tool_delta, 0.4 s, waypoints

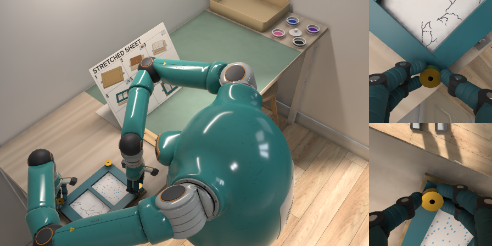R -184 1140 726, 0 100 1, -28 1 -96, 17, tips 0 -17 145, 12 15 145, -12 18 145. L -452 1137 663, -1 100 -1, 1 -1 -100, 17, tips 0 19 145, 12 -13 146, -12 -17 146. Base. Camera 1990, -1 74 67, 100 2 0

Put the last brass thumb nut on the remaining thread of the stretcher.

R500500500499500501486t500520491i500489496m500483493 L500501508500500500485t500485494i500507498m500512496 B500500500
